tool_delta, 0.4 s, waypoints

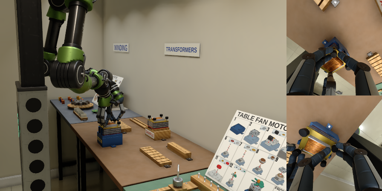R -194 391 1401, -6 100 0, -43 -2 -90, 12, tips 0 -17 145, 12 12 147, -12 11 147. L -149 390 1494, -3 100 -4, 92 2 -38, 13, tips 0 18 145, 12 -11 147, -12 -13 148. Base. Camera 1340, 0 17 98, 100 -2 0

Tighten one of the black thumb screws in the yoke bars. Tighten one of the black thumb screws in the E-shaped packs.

R501500500503499549488t500510497i500492497m500492497 L499501500502501550487t500494497i500506497m500507497 B500499500
